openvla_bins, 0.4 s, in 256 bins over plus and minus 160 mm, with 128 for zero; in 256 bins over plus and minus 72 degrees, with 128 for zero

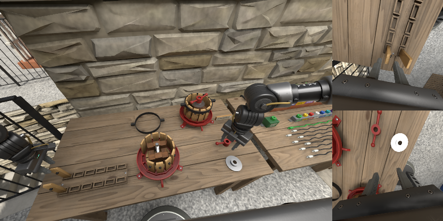R 306 162 620, -1 69 72, 65 55 -52, 50. L -543 262 584, 0 69 73, 19 71 -68, 33. Base. Camera 773, 0 -69 -73

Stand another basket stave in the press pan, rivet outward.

128 128 128 128 128 128 115 128 133 133 128 128 128 76 128 128 128
